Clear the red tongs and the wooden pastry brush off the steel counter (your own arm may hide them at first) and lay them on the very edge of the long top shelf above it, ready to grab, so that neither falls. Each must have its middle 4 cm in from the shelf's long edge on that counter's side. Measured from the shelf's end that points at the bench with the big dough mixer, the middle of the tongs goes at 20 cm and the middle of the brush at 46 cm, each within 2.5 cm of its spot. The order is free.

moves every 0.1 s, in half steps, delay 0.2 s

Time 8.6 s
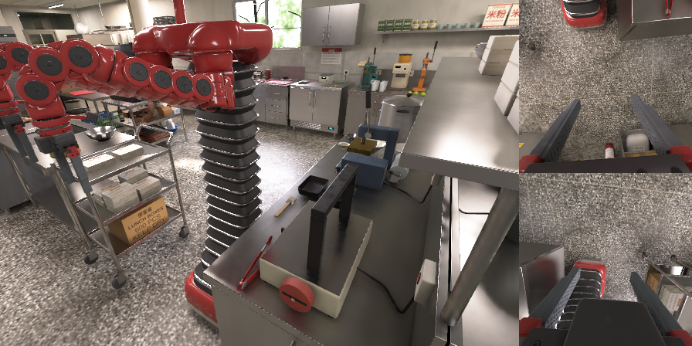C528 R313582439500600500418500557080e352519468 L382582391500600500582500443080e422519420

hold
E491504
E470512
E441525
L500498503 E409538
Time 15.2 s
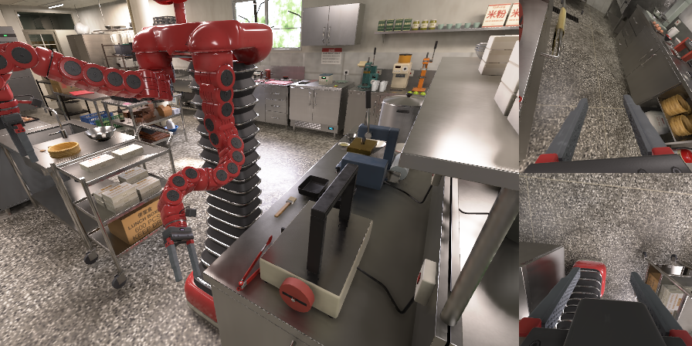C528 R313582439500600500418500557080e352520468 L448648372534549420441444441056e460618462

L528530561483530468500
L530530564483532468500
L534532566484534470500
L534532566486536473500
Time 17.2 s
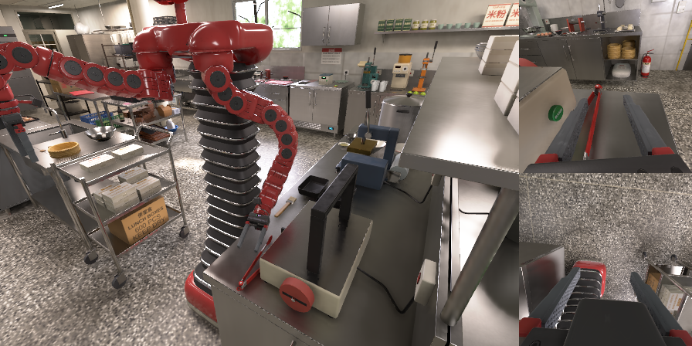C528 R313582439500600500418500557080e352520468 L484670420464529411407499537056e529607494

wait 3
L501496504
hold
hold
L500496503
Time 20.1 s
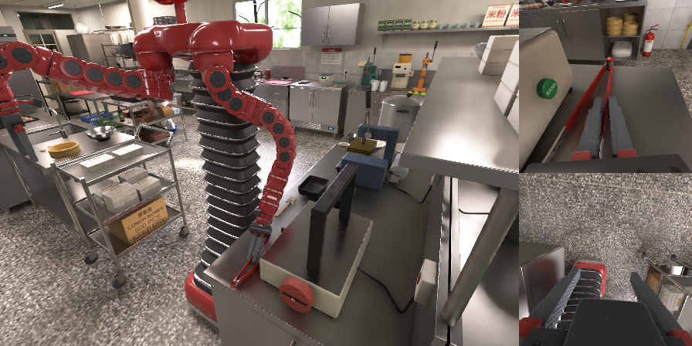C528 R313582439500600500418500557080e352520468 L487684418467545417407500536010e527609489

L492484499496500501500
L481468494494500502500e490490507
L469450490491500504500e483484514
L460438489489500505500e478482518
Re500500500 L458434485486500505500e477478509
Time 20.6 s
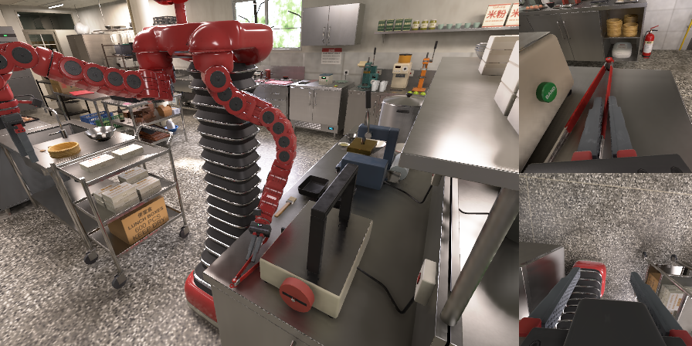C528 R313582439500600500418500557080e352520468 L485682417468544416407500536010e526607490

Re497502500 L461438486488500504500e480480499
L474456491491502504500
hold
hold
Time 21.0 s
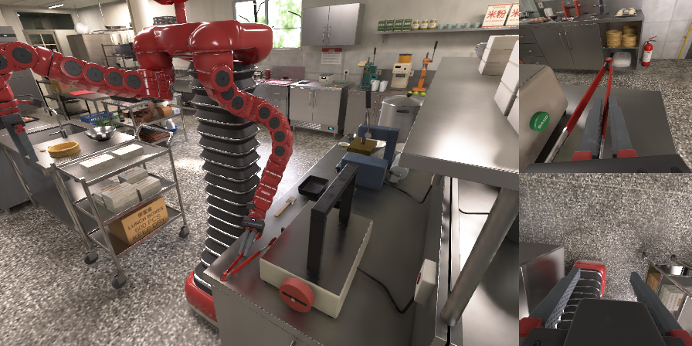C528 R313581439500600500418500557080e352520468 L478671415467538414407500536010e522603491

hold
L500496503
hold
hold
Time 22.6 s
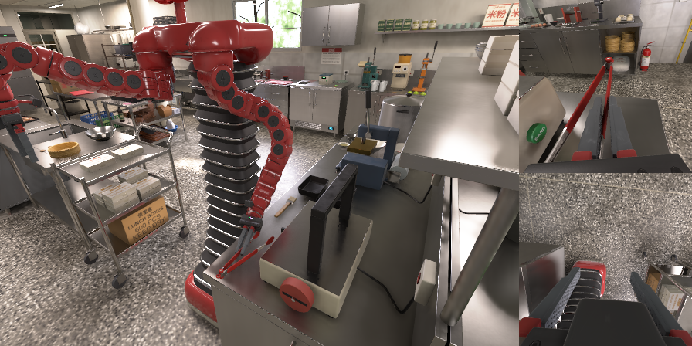C528 R313582439500600500418500557080e352520468 L477670414466536413407500537010e522603490

E656439
E656440
E646444
E627451
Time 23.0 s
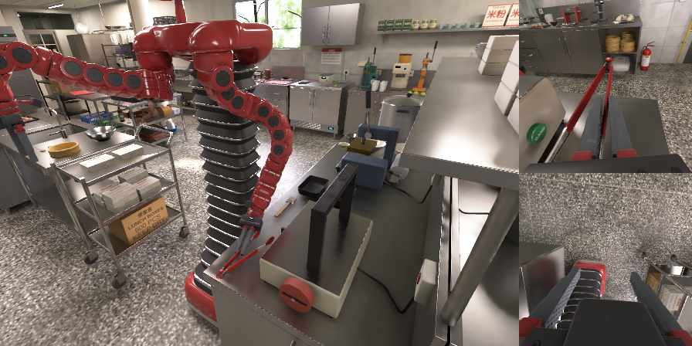C528 R313582439500600500418500557080e352520468 L477670414466536413407500537010e522603490

E600461
E566474
hold
hold
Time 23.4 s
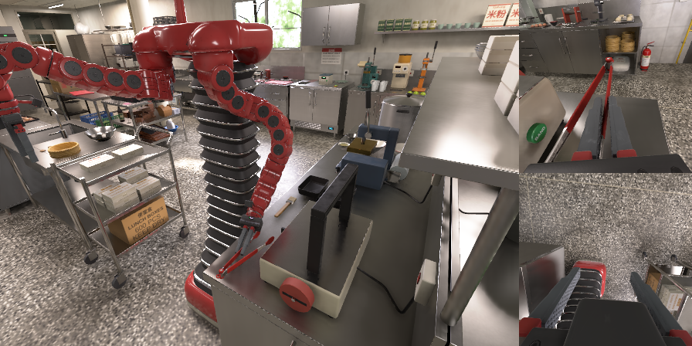C528 R313582439500600500418500557080e352520468 L477670414466536413407500537010e522603490

hold
hold
hold
hold
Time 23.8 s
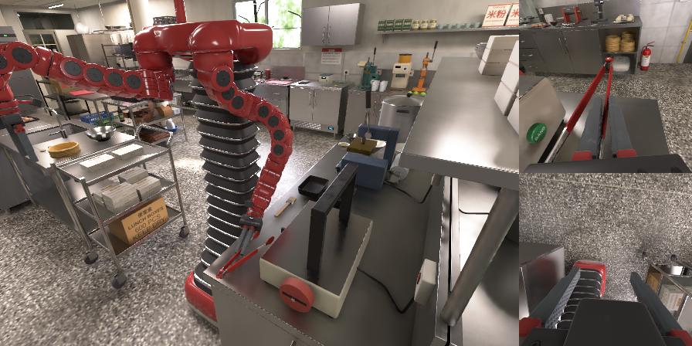C528 R313582439500600500418500557080e352520468 L477670414466536413407500537010e522603490

hold
L480486497493496501500
L459474489487494504500
L434456474479488507500
L420440460472486508500
L415424443467482506500
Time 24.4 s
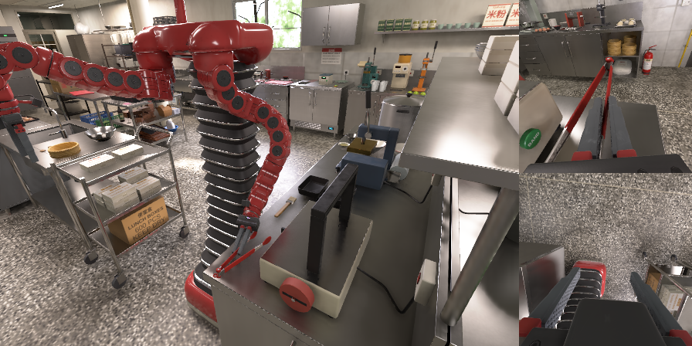C528 R313581439500600500418500557080e352520468 L472667412468530410406500533010e518607492

L421416435467480504500
L427410426469480502500
L432406421470480501500
L442404417475480499500
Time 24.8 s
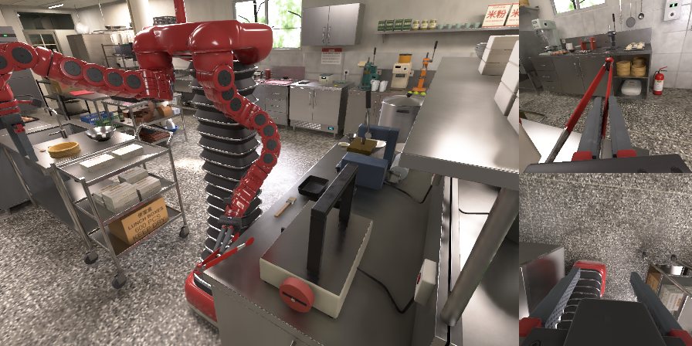C528 R313582439500600500418500557080e352520468 L458653401478512403402503522010e505617491

L448402414479480501500
L457400411482482501500
L465400412484484504500
L472398410489488505500
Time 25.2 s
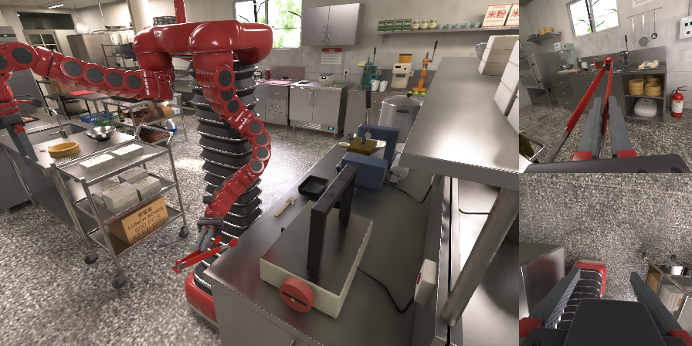C528 R313582439500600500418500557080e352520468 L449637385490498400401505510010e492620483

L484398411491492508500
L492394411493498510500e469472436
L505394412494502514500
L516392418494508517500
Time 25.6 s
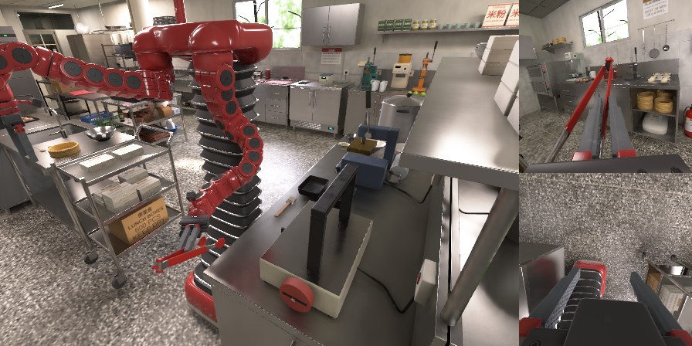C528 R313582439500600500418500557080e352520468 L445620369496492400400500504010e483617471

L527388424491514520500e508470456
L540386434490520518500e523472467
L552382445488524517500
L560382459487526512500
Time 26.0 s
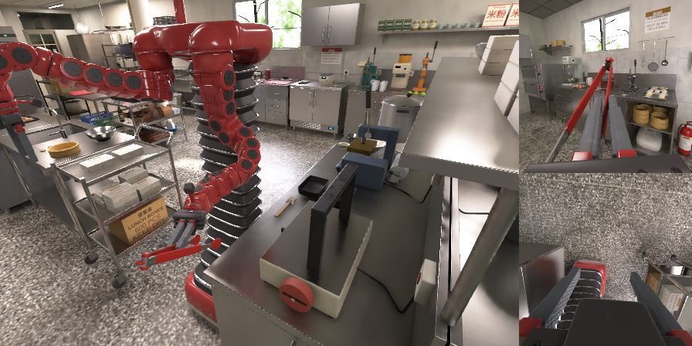C528 R313582439500600500418500557080e352520468 L448602354491488401401490510010e484611463

L570384472487526507500
L578386483486526503500
L585390493486524497500
L589394503486522494500
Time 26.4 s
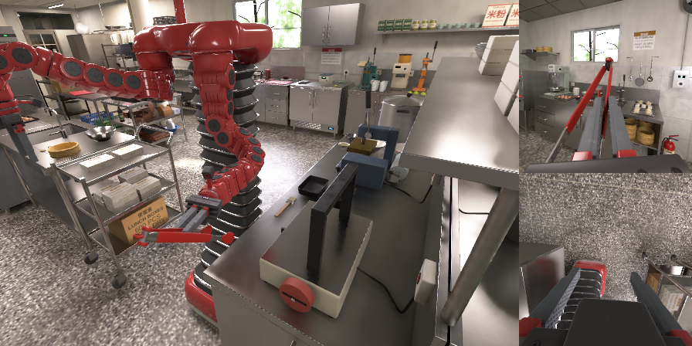C528 R313582439500600500418500557080e352520468 L460582347478480405404486525010e493604459

L595398512486520491500
L599402519485520493500
L598404525485520493500
L598406531489520494500
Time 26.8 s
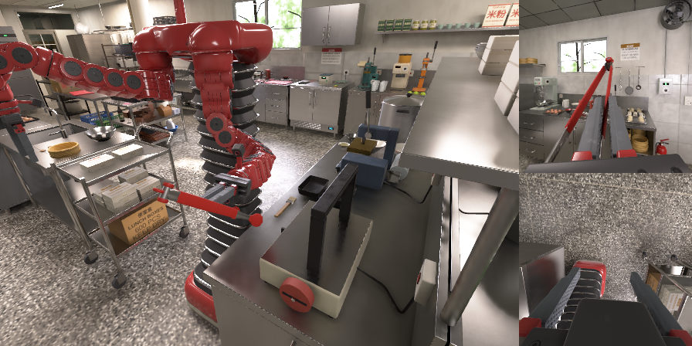C528 R313582439500600500418500557080e352520468 L476565348465473410408493538009e504599457

L600408532489518494500
L600410535493518496500
L598410536494516494500
L598406536499516496500
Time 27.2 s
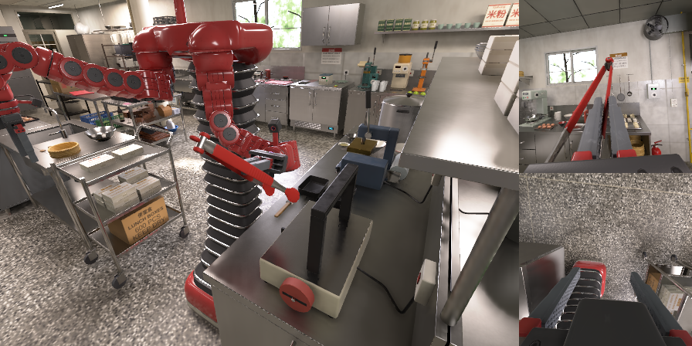C528 R313581439500600500418500557080e352520468 L493550352454469417413499549009e515592454

L597408535502512496500
L597408535507508493500e549404476
L595408533510504490500e549396476
L598410531517498486500e553382480
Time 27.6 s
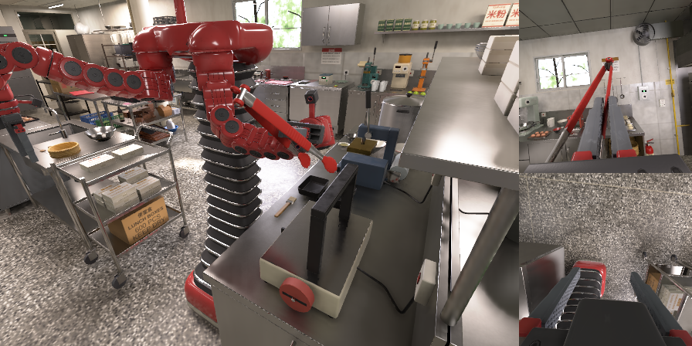C528 R313582439500600500418500557080e352520468 L510534358446471421417501556009e525577450

L601418531523490484500e544372491
L603434529530482482500e545378507
L601450528533476482500e541388516
L600468526533470482500
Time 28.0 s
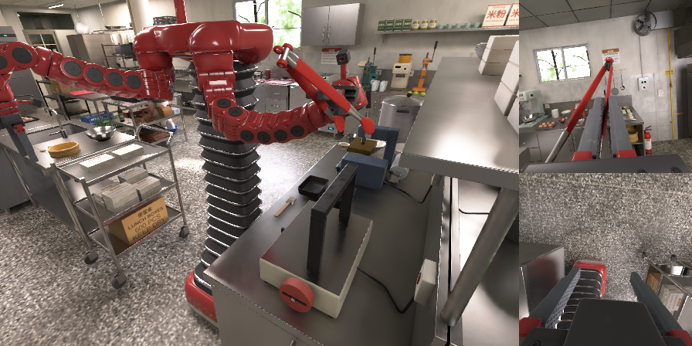C528 R313582439500600500418500557080e352520468 L527520363446486417416502554009e533556448

L598482525533468485500
L594494526531466487500
L596502528530466488500
L594508529530464488500
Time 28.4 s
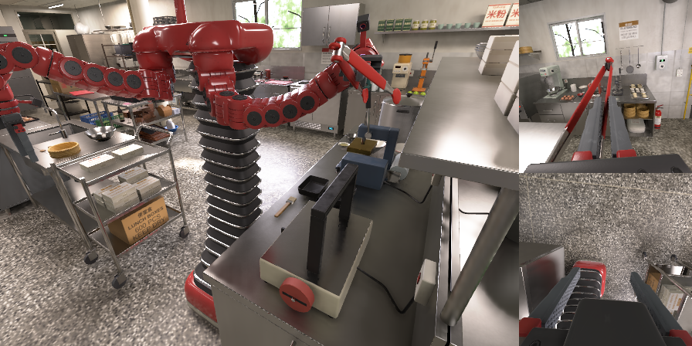C528 R313582439500600500418500557080e352520468 L544517367462509408408501539009e538541452

L595514533530464488500
L597516535530464488500
L600522535530466488500
L603530524529470489500
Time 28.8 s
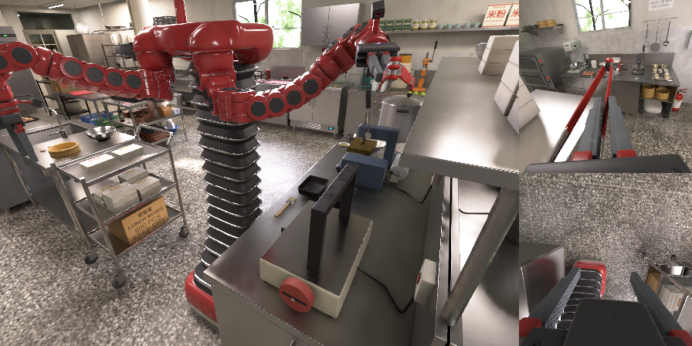C528 R313582439500600500418500557080e352520468 L561520371483528405402502519009e540532456

L604534511524474491500
L589532492513482493500
L567530483
L539516485
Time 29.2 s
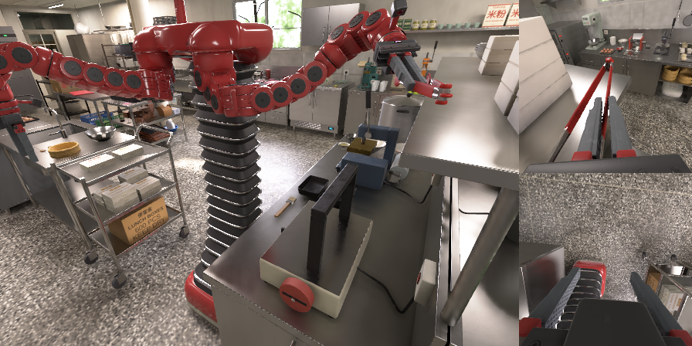C528 R313582439500600500418500557080e352520468 L579526373498542409400505504009e544525455

hold
L503496500500498497500
L497496503
hold
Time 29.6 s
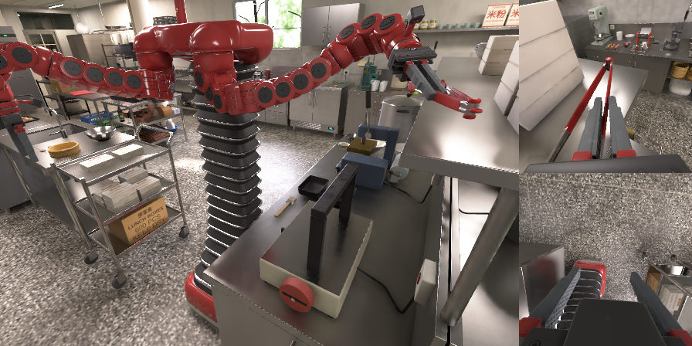C528 R313582439500600500418500557080e352520468 L584528371501543410400506502009e546524454

L497498503
L503510500
L506524497
L509532497
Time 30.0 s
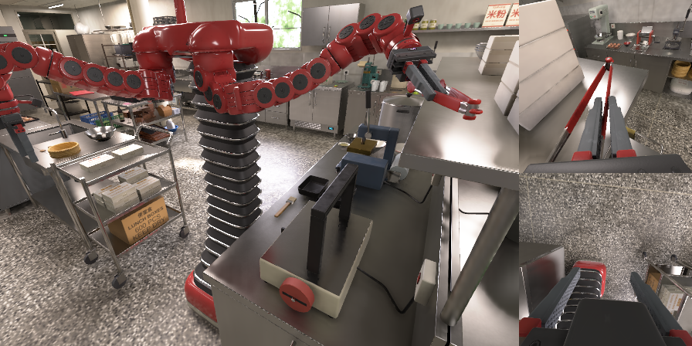C528 R313582439500600500418500557080e352520468 L584529370501543410400507502009e546524453

L509532497
L507528499
L507524499
L506518500
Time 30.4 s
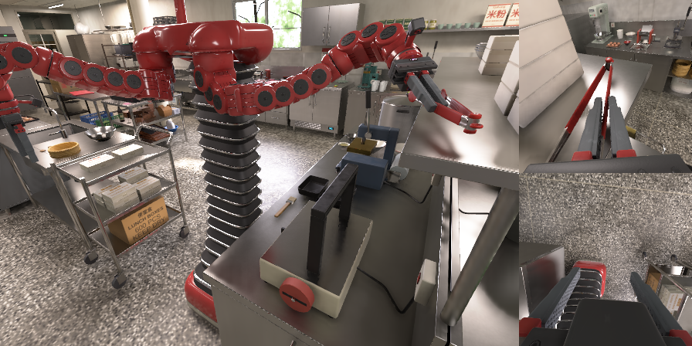C528 R313582439500600500418500557080e352520468 L585535369501543410400507502009e546528453

L504514502
hold
L500502503499502501500
hold
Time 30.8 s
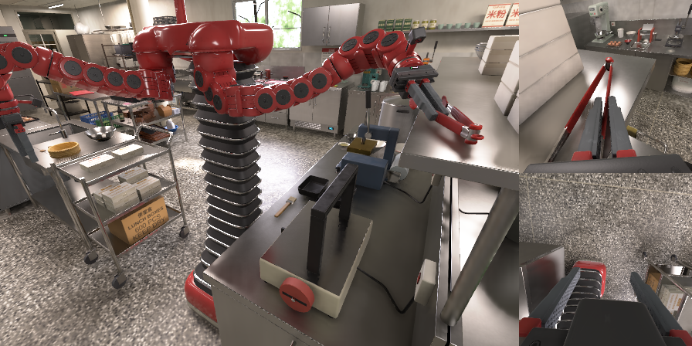C528 R313582439500600500418500557080e352520468 L586538368502543410400507502009e547531453

hold
L500498503
L500498503499502501517
hold
hold
